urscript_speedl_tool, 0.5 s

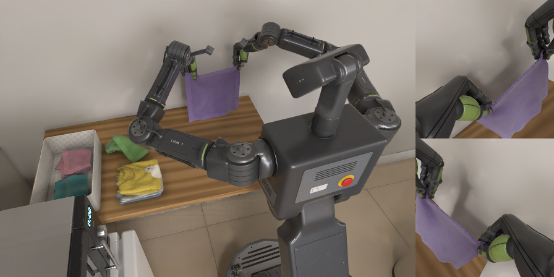R 102 675 1103, -18 98 4, -53 -13 84, 0, tips 14 37 125, 21 53 126, 4 49 126, -13 47 122, -28 49 109. L -78 677 1045, 13 98 14, 5 14 -99, 0, tips 15 -39 126, 21 -52 126, 3 -50 127, -12 -47 122, -27 -49 109. Base. Camera 1863, -2 71 71, 100 3 0

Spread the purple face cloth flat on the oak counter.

speedl(in_tool([0.000, 0.000, 0.000, 0.00, 0.00, 0.00]), a=5) # right
rq_move(254) # right
set_thumb([0.000, 0.000, 0.000]) # right
set_index([0.000, 0.000, 0.000]) # right
set_middle([0.000, 0.000, 0.000]) # right
set_ring([0.000, 0.000, 0.000]) # right
set_little([0.000, 0.000, 0.000]) # right
speedl(in_tool([0.000, 0.000, 0.000, 0.00, 0.00, 0.00]), a=5) # left
rq_move(255) # left
set_thumb([0.000, 0.000, 0.000]) # left
set_index([0.000, 0.000, 0.000]) # left
set_middle([0.000, 0.000, 0.000]) # left
set_ring([0.000, 0.000, 0.000]) # left
set_little([0.000, 0.000, 0.000]) # left
set_base([0.000, 0.000, 0.000])
